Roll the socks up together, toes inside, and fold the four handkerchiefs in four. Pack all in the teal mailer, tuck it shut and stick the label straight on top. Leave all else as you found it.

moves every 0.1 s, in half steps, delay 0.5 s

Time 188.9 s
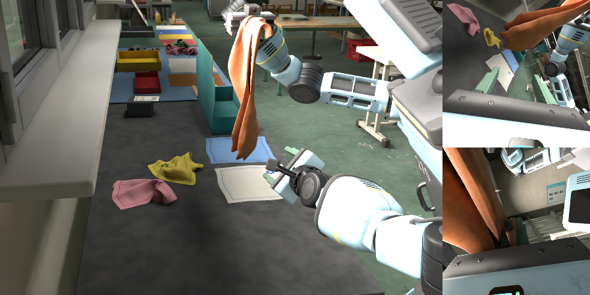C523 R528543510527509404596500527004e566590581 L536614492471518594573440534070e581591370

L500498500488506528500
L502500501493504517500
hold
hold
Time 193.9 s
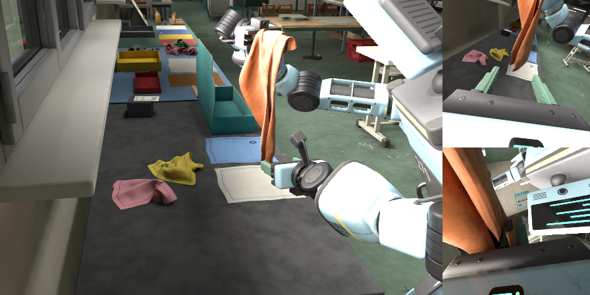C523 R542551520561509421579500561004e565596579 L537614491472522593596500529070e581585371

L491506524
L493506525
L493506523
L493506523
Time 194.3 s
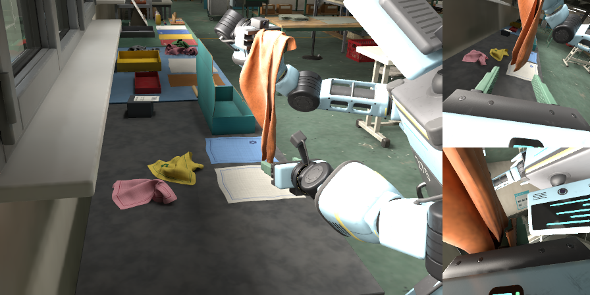C523 R542551520561509421579500561004e565596579 L537614492472522593596500529070e581585371

L493506525
L493506523
L496502513
hold
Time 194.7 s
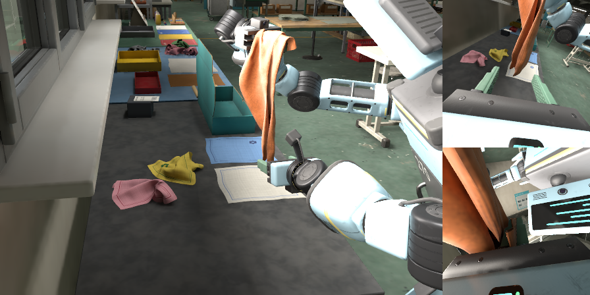C523 R542551520561509421579500561004e565596579 L535615496472523593596500529070e577588374

hold
hold
hold
hold
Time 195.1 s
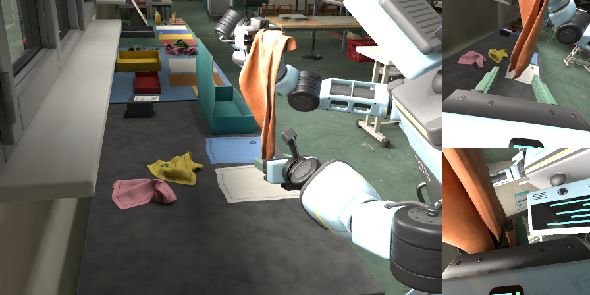C523 R542551520561509421579500561004e565596579 L534616502472523593596500529070e573592378

hold
hold
hold
hold
hold
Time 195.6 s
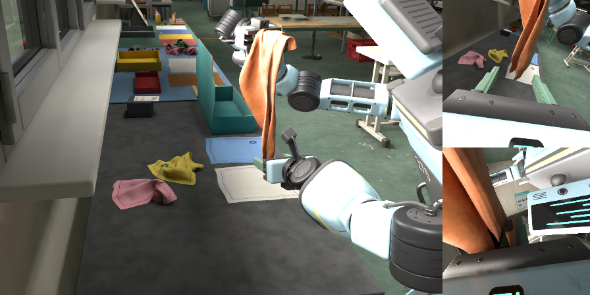C523 R542551520561509421579500561004e565596579 L534616501472522593596500529070e573592378

L497504510
L496506520
L495506524
L496504522
L496506522
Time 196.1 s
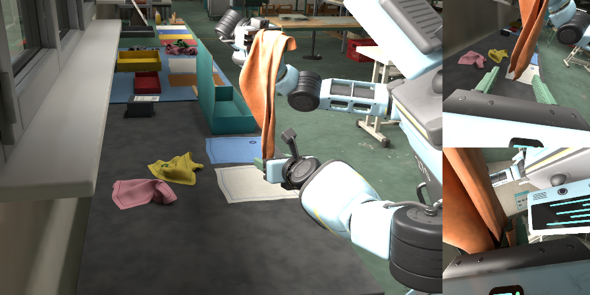C523 R542551520561509421579500561004e565596579 L534616501472522593596500529070e573592378

L494504519
L497504512
hold
hold
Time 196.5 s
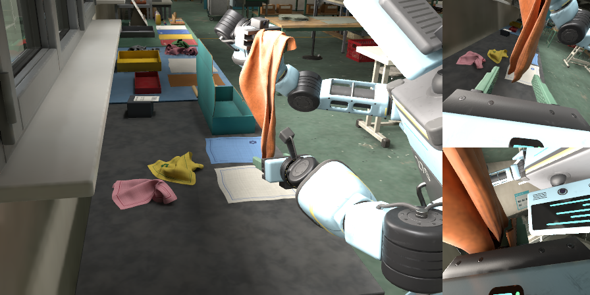C523 R542551520561509421579500561004e565596579 L533617505472522593596500529070e571594381

L502498501500500500489
hold
L500500500
hold
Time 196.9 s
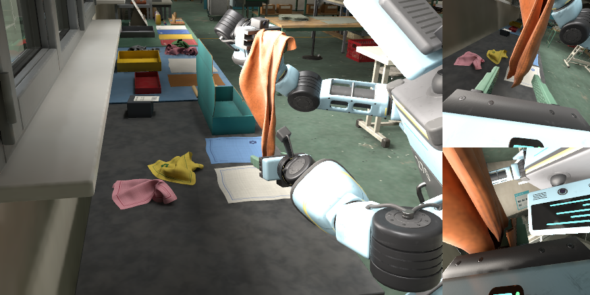C523 R542551520561509421579500561004e565596579 L532618509472523593596500529070e569596384

hold
L500500500500500500488
hold
L500500500500500500488
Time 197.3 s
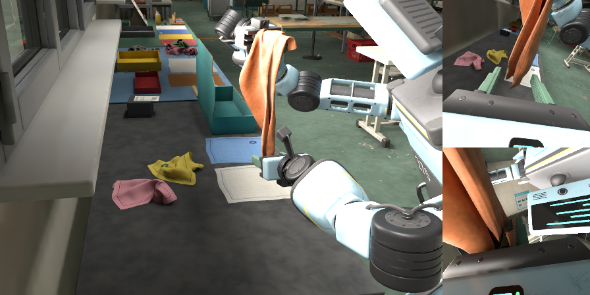C523 R542551520561509421579500561004e565596579 L532618509472523593596500529059e569596384

hold
L500500500500500500489
hold
L500500500500500500488
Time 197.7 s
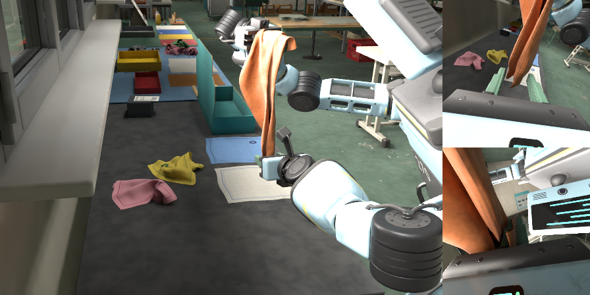C523 R542551520561509421579500561004e565596579 L532618509472523593596500529047e569596384

hold
L500500500500500500488
hold
hold
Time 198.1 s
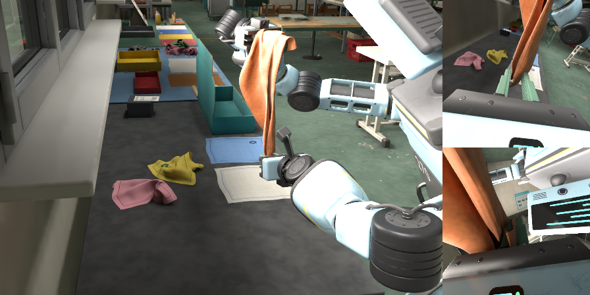C523 R542551520561509421579500561004e565596579 L532618509472523593596500529024e569596384

hold
hold
hold
hold
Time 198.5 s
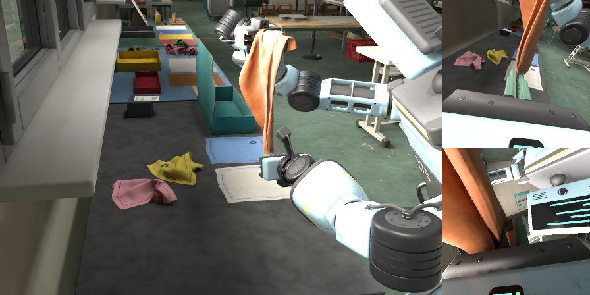C523 R542551520561509421579500561004e565596579 L532618509472523593596500529003e569596384

hold
hold
hold
L500500500500500500514
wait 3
L500500500500500500518
hold
hold
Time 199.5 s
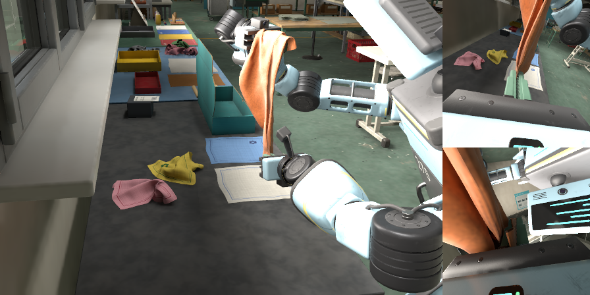C523 R542551520561509421579500561004e565596579 L532618509472523593596500529013e569597384

hold
L499500504
L497500510
L497500516
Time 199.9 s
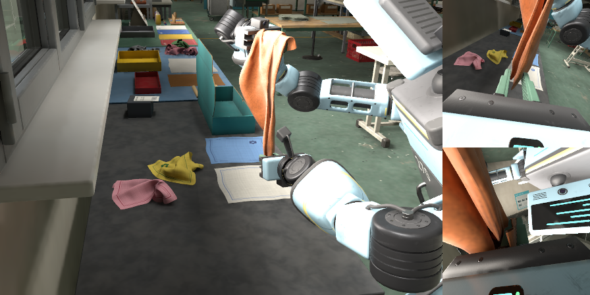C523 R542551520561509421579500561004e565596579 L532618509472523593596500529031e569597384

L497500518
L495500517
L496498515
L499498512
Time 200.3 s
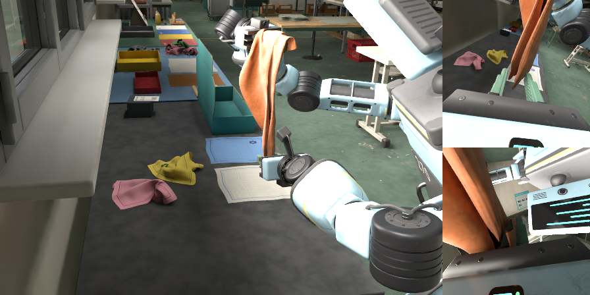C523 R542551520561509421579500561004e565596579 L532618509472523593596500529035e568597384

L498500506
hold
hold
L500500500500500500491
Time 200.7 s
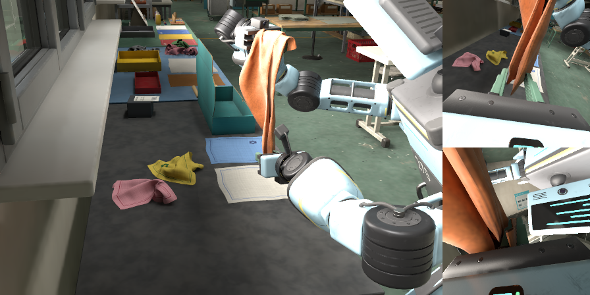C523 R542551520561509421579500561004e565596579 L531618513472523593596500529035e566598388

hold
hold
hold
L500500500500500500491
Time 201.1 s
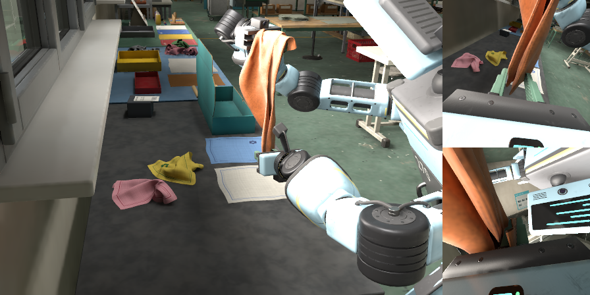C523 R542551520561509421579500561004e565596579 L531618514472523593596500529035e566598389

hold
hold
hold
L500500500500500500492
